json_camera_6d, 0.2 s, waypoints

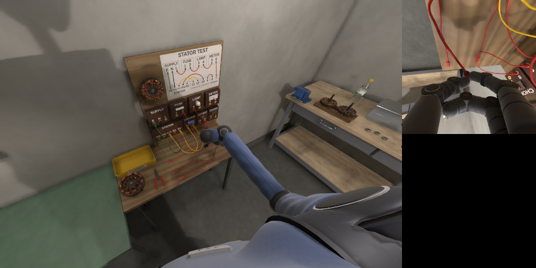R 136 34 1040, 40 8 91, -60 -73 33, 0, tips 0 -10 174, 15 9 174, -15 -25 120. Base. Head -20 45. Camera 931, 0 -70 -71
{"arm": {"position": [0.136, 0.034, 1.040], "rotation": [-0.694, 0.678, 0.243, -0.599, -0.730, 0.328], "gripper": 0.000, "thumb": [0.000, -0.010, 0.174], "index": [0.015, 0.009, 0.174], "middle": [-0.015, -0.025, 0.120]}, "base": [0.000, 0.000, 0.000], "head": [-0.342, 0.792]}

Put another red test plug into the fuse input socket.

{"arm": {"position": [0.100, 0.029, 0.999], "rotation": [-0.641, 0.746, 0.178, -0.694, -0.663, 0.279], "gripper": 0.001, "thumb": [0.000, 0.008, 0.162], "index": [0.015, -0.010, 0.163], "middle": [-0.015, -0.025, 0.120]}, "base": [0.000, 0.000, 0.000], "head": [-0.342, 0.792]}
